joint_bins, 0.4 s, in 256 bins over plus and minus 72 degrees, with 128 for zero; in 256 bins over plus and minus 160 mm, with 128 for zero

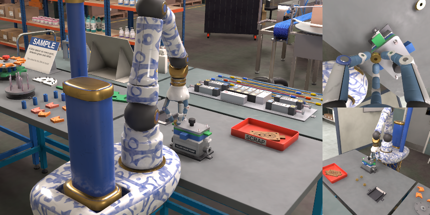R joints -19 8 -5 131 1 41 84, 373 83 138, 0 0 -100, 35 -94 0, 27, tips 0 -22 146, 19 10 146, -19 10 146. Torso joints 579. Base. Camera -877 -813 784, 73 58 -36, 62 -79 1

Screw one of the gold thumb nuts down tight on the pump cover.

137 127 137 128 126 129 38 53 128 128 129 129 129 129 128 128 128 128 128 128 128
